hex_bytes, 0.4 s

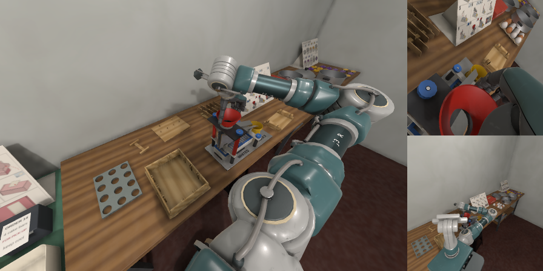R 101 343 465, -1 100 -1, 61 2 79, 96, tips 15 -12 123, 20 102 125, 5 100 126, -13 97 122, -27 96 106. Base. Head -53 45. Camera 626, 0 71 70, 100 0 0

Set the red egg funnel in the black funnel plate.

81481082E7ED8128002188008008008008008007F08057FC800800800800800800800800800800800
